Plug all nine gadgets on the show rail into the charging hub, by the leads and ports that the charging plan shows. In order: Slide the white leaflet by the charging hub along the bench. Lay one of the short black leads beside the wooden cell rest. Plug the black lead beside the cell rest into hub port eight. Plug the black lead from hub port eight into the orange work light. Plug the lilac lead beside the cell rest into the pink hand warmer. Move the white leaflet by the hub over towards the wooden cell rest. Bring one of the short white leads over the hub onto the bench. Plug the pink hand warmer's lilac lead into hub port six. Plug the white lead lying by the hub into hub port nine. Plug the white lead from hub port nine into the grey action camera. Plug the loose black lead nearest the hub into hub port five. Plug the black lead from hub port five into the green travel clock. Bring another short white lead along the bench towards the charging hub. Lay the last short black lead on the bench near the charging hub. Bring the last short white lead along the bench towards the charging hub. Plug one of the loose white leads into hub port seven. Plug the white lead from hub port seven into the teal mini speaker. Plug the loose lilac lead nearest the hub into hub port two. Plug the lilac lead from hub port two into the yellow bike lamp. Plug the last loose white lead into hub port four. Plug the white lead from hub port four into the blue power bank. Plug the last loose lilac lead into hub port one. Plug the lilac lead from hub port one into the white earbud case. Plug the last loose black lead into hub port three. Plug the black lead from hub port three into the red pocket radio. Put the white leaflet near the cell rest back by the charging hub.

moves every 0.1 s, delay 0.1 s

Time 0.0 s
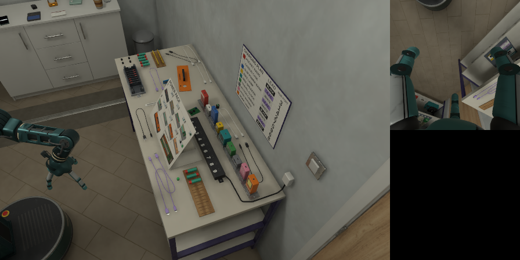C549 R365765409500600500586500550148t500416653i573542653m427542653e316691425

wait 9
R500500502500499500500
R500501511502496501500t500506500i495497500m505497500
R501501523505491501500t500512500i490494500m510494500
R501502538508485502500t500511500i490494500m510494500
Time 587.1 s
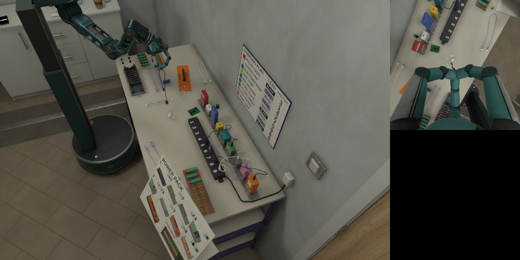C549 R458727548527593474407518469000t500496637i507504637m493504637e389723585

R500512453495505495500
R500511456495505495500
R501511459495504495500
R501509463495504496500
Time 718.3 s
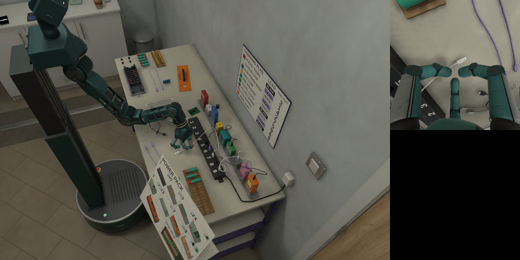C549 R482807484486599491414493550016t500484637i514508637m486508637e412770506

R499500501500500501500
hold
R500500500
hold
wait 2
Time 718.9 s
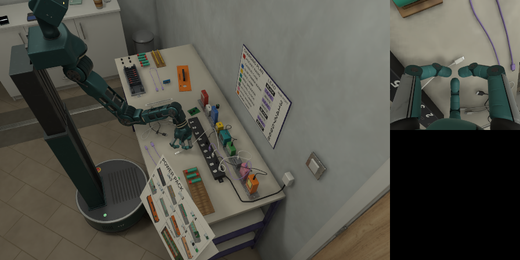C549 R481807484485598491414491550016t500484637i514508637m486508637e412770506

R498514499500502500500
R497527498500503500500
R496528498500503500500
R499520499
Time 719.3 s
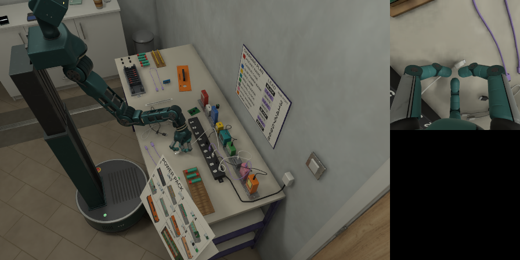C549 R480814484484598492415491553016t500484637i514508637m486508637e411770506

R500514500
R500510500
R500509500
R499510500
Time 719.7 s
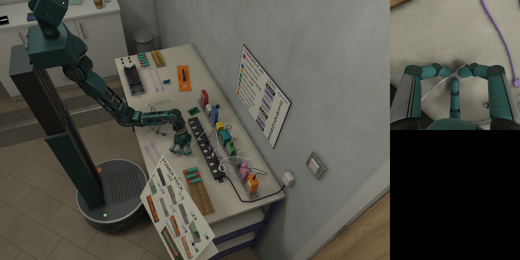C549 R480819483485598492416492553015t500484637i513508635m486508637e409771506

hold
R500509501i502501504
hold
Rt500499500i502501505
Rt500502500i501501504m502499500
Rt500505500i499499503m504498500
hold
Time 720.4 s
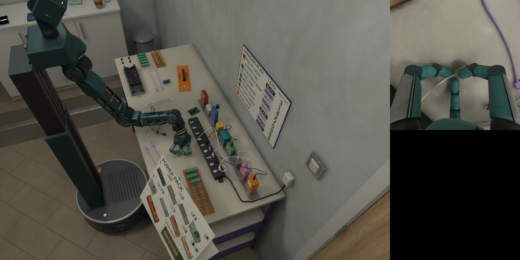C549 R480820483486599491416492553014t500484636i513508633m487508636e409771506

Rt500504500m504498500
Rt500504501m504498501
Rt500504501i499500504
Rt500499500m504498501
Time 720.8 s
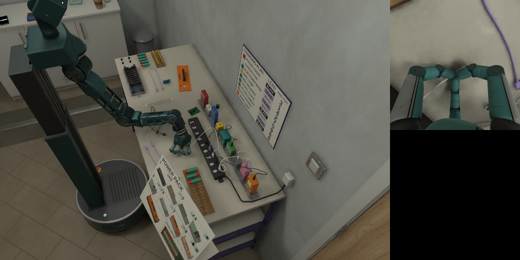C549 R480820483485599491416492553005t500490636i511507633m491505636e409771506

Ri499499504m499500500
R499509501
hold
Ri499500504
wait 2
